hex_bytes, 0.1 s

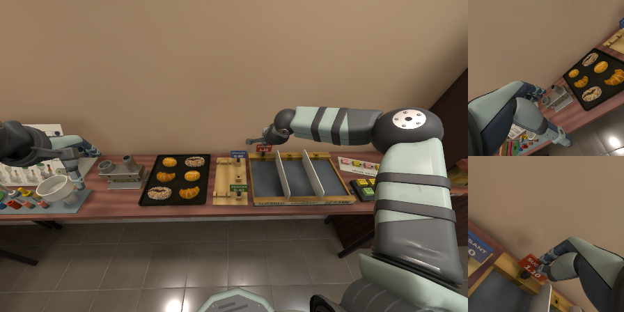R 128 481 536, -2 99 16, 10 -15 98, 0, tips 12 34 104, 19 43 106, 6 44 105, -9 36 47. L -335 302 255, -1 100 0, 23 0 -97, 81, tips 13 10 103, 18 -89 104, 3 -90 105, -11 -90 102. Base. Camera 582, 0 71 70, 100 0 0

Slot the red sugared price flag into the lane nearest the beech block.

7FD7FB81880480E7ECFFF8008008008008008008008008008008008008048007FF800800800000800800800800800800800800800800800800800800800
